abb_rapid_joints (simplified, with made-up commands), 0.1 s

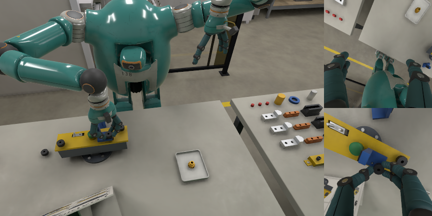R joints 95 57 -74 104 -85 88 129, 458 -140 965, -1 0 -100, -47 88 0, 16, tips 0 -17 145, 12 16 146, -12 16 146. L joints 110 95 -60 128 -55 103 -1, 300 270 1152, 1 0 -100, 42 -91 1, 126, tips 0 75 145, 12 -74 147, -12 -74 147. Torso joints 470. Base. Camera 939 -50 1548, -69 15 -70, 20 98 2
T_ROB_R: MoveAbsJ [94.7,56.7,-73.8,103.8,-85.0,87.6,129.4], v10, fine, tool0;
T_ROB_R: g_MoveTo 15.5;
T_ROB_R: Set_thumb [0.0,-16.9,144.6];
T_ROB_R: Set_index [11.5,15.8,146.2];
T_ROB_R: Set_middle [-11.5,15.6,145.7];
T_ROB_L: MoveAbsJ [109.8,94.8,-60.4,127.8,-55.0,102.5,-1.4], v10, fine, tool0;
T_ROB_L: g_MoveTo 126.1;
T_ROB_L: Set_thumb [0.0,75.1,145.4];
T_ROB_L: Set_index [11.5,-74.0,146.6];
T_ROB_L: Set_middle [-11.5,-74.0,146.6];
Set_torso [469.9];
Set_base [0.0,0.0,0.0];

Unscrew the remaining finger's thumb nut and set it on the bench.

T_ROB_R: MoveAbsJ [94.4,56.3,-73.2,103.4,-85.3,88.2,102.8], v30, fine, tool0;
T_ROB_R: g_MoveTo 0.9;
T_ROB_R: Set_thumb [0.0,-1.9,138.6];
T_ROB_R: Set_index [11.5,2.8,141.2];
T_ROB_R: Set_middle [-11.5,5.1,141.7];
T_ROB_L: MoveAbsJ [109.7,94.8,-60.4,127.8,-55.0,102.5,-1.5], v10, fine, tool0;
